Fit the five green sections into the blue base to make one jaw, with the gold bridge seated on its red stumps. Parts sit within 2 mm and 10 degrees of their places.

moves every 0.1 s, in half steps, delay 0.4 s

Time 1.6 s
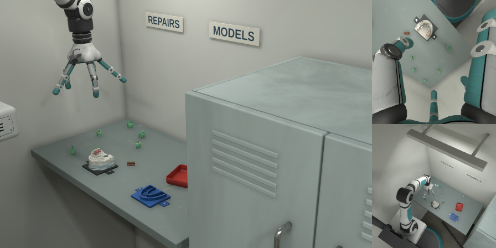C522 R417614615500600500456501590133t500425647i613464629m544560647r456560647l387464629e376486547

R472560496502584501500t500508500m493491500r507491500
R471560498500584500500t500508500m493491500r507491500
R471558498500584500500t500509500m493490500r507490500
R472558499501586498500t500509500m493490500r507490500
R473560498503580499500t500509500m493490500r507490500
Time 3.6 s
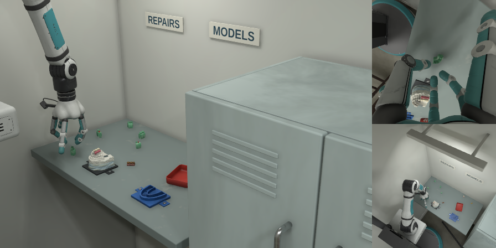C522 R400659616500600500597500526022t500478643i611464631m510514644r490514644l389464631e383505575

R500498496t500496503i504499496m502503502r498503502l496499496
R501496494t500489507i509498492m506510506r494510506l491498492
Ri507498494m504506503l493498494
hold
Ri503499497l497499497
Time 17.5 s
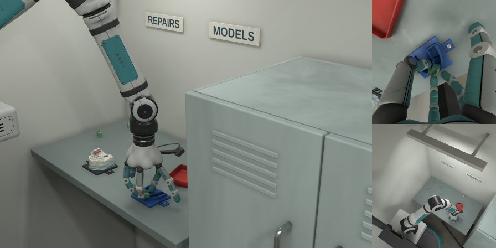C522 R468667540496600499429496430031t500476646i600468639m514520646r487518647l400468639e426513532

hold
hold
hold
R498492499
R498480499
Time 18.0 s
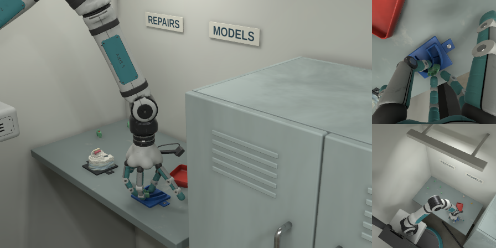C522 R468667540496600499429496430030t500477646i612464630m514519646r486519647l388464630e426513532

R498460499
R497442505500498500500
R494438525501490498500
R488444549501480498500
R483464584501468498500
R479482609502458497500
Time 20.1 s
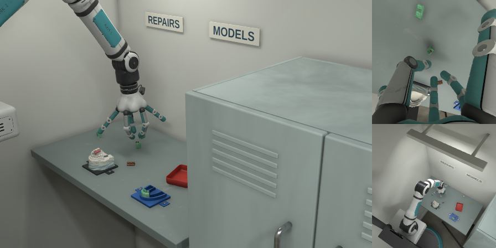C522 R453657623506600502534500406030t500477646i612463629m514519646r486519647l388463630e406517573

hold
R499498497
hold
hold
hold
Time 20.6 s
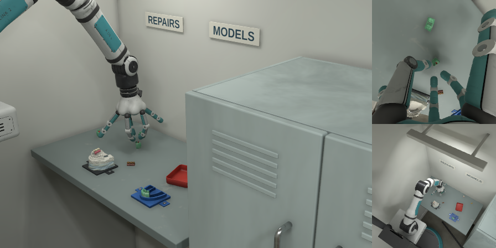C522 R452661628506600502540500408030t500477646i612463629m514519646r486519647l388463630e406520576

hold
R503498495
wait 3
R506500501
R514504504501502498500
R511514502
R504522500
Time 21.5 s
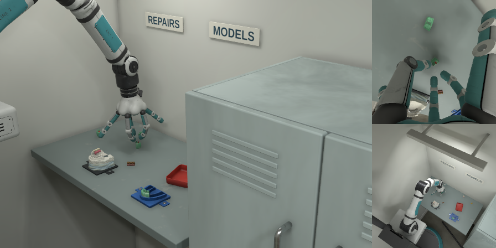C522 R453661628506600502540500408030t500477646i612463629m514519646r486519647l388463630e406520576

R501526498
R499526497
R499518497
R499508497
R501502498
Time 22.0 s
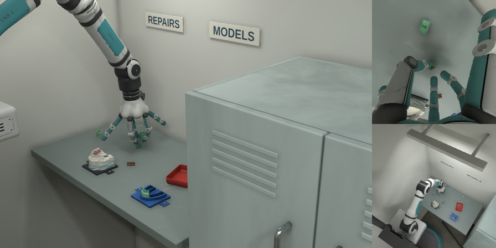C522 R455665629507600503539500408030t500477646i612463629m514519646r486519647l388463630e408523577

hold
hold
hold
hold
R498496499
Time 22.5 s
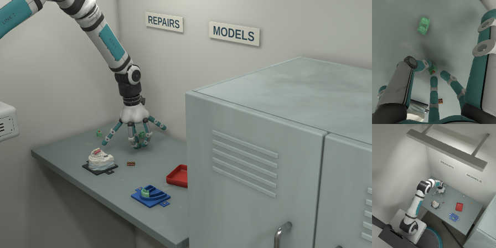C522 R454669629507600503539500408030t500477646i612463629m514519646r486519647l388463630e409526578

R497496501
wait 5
Rt500503500m499498500r502497500
Rt500504500m498497500r503496500
Rt500504500r503496500
Rt500504500m498497500r503495499
Rt500504500m498497500r503495499
Rt500504500m498497500r503496500
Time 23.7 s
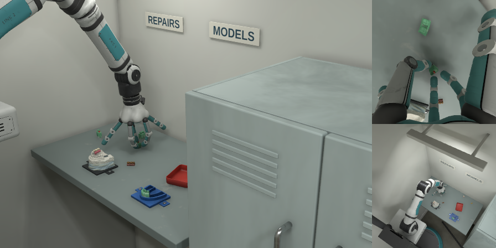C522 R454668629507600503539500408028t500478646i612463629m513518646r487518647l388463630e408526578

Rt500504500m497496500r503497500
Rt500505500r503497500
Rt500499500m497496500r500500499
Rt500499500m497496500
Rt500502499m500499500r501498499
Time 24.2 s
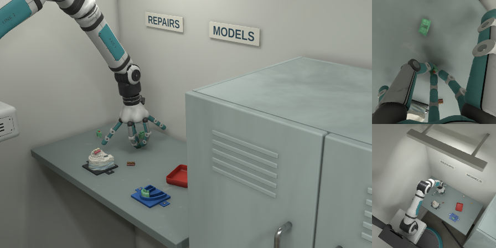C522 R454668629507600503539500408016t500484646i612463629m511514646r491512646l388463630e408526578

Rt500508497i498501501m499498498r503495498l502501501
Rt500512494i495502505m497495496r506492496l505502505
Rt500513493i494502505m495493494r506491494l506502505
Ri494502505l506502505
Rt500511494i493502505m495493495r505491495l507502505
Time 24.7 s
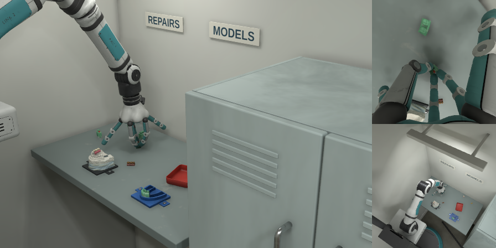C522 R454668629507600503539500408012t500484647i612463629m508511647r492511646l388463630e408526578

Ri495501504l505501504
Rm496494496r504491495
hold
R499494497i500500499r504490494
R499486497l500501500
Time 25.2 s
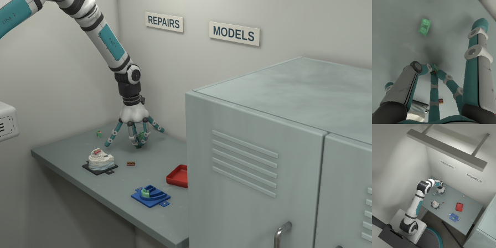C522 R454668629507600503539500408009t500487646i601467639m507511645r493511646l399467639e408526578

R502468489
R505446473502502501500
R511430441502504501500m497494497l502500501
R520424404500508500500
R527434378500510500500i504499497l503501502
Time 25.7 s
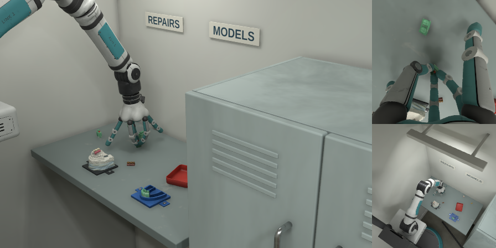C522 R454666629507600503539500408009t500487646i597468642m507511645r493510646l400468640e408525578

R528454367500510500500
R529474363500510500500
R529488363499510502500
R528496364502510501500
R528500364500510500500
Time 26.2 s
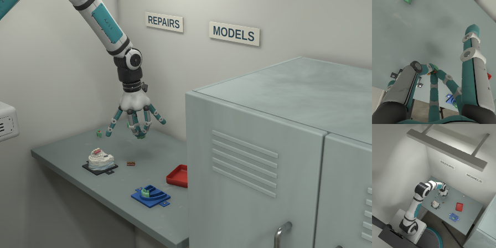C522 R459649607507600504534501406009t500487646i595469643m507511646r493510646l402468641e406509564

R528504364500510500500
R528512364500510500500m498493497r504489494
R527528369500510500500
R524548378500510500500
R518552407500508500500
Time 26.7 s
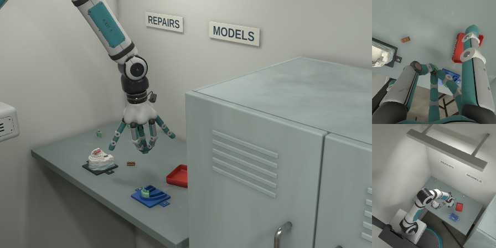C522 R467647570507600504525502403009t500487646i595469643m507511646r493510646l403469642e410501545

R512538444498504499500
R504518474498502499500
hold
hold
hold
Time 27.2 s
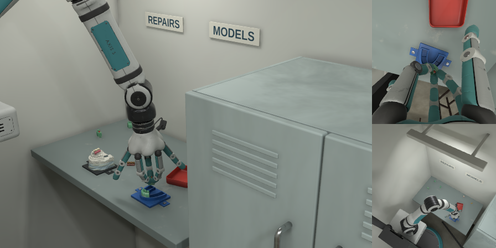C522 R474658539507600505517504401009t500487647i595469643m508510646r493510646l403469642e421506528

R498500499
hold
hold
hold
hold
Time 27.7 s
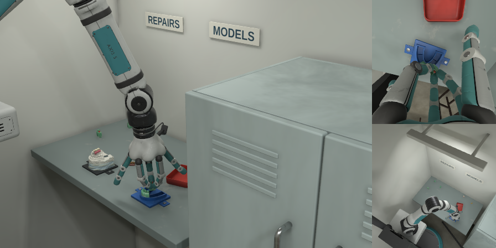C522 R474659538507600504516503401009t500487647i595469643m508510646r493510646l403469642e421507528

hold
R496498500t500511494m498494497r504488493
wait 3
R496500500501500498500
R496502500500502496500
R496508500
R497514501501500498500
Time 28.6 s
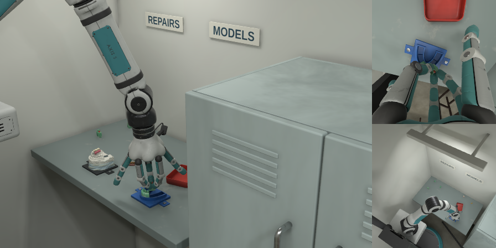C522 R473659538507600504516503401009t500487647i595469643m507510646r493510646l403469642e421507528

R498518499
R498518499
R498518499
R497516498
R497510498
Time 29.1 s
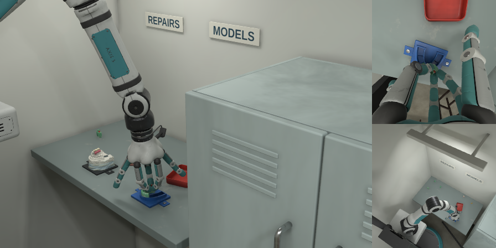C522 R473662538509599505516503401009t500487647i595469643m508510646r493510646l403469642e422508528

R497504501
R497502501
hold
hold
Rm498495497r502487493
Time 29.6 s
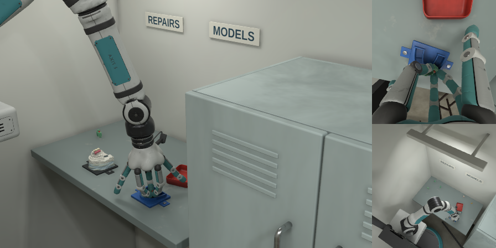C522 R473666538509599505516503401009t500487647i595469643m508510646r493510646l403469642e425511529

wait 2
Rt500496500i503499498m502502500r498502500l498499498
hold
Rt500496500m502502500r498502500
Rt500496500i503499498m502503500r498502500l498499498
Rt500495500r497502500l497499498
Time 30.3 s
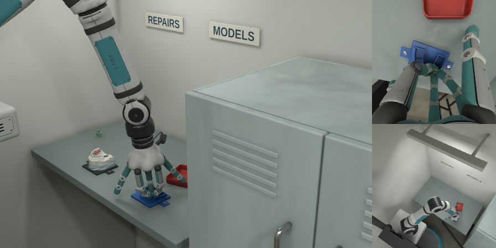C522 R473666538509599505516503401009t500487647i595469643m508510646r494510646l403469642e425511529

Rl497499498
Rt500496500m502502500r497502500l496499497
Rm502502500r498502500
Rt500498500m501503500r498503500l497499498
Rm501503500l496499497
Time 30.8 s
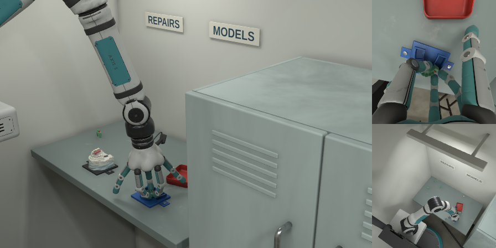C522 R473666538509599505516503401019t500480647i594469644m511513646r491513646l400468639e425511529

Rt500499500m502504501r498503501l496499497
Rr497504501
R498496499i506498496m502503501l493498494
R498490499
R498478499i506498496l495498495
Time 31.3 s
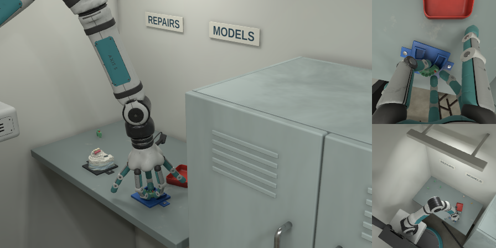C522 R473666538509599505516503401027t500476647i594469644m512517646r488516646l396466636e425511529

R497456501i506498496
R496440507
R493444534500494500500i503499498
R489460564499488502500
R484478598496480502500i499500500
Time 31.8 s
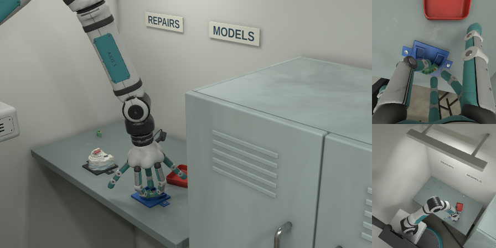C522 R473663538509599505516503401033t500476647i598468641m515520647r486520647l389464630e424510529

R479492621496476502500
R477498632496474502500i498501501
R476498633498474503500i495502503
R478498634499474502500i493503504
R478498634499474502500
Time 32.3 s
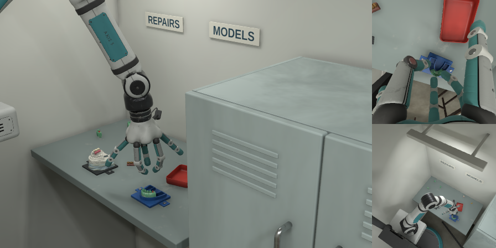C522 R470652555508600504526502404033t500476647i600467640m515520647r486520647l388464629e416503535

R476500633498474503500i495502502
R476498633498474503500i495501502
R478498634499474502500i495501502
R479498633501474503500i495501502
R477500632500474504500i495502501
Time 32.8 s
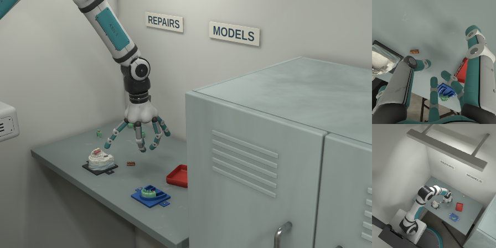C522 R464653592505600502549499413033t500476647i594470643m515520647r486520647l388464629e412507554

R478504630500474504500
R481520622501476503500i496501500
R483534607501480503500i495502501
R489534571502486501500i494502501
R494526536502492501500i494502501
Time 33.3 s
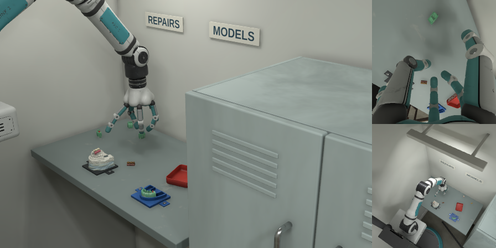C522 R458653629501600500569499427033t500476647i586472646m515520647r486520647l388464629e408518572

R498512511i494502500
Ri494502500
R500498496501500498500i494502500
R500498496
hold
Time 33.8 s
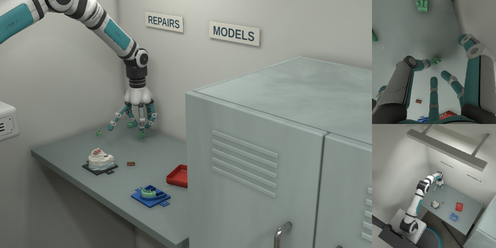C522 R454661650499600499578500438033t500476647i578475647m515520647r486520647l389464629e407535584

hold
hold
hold
R503498495
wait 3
R501496498502500504500
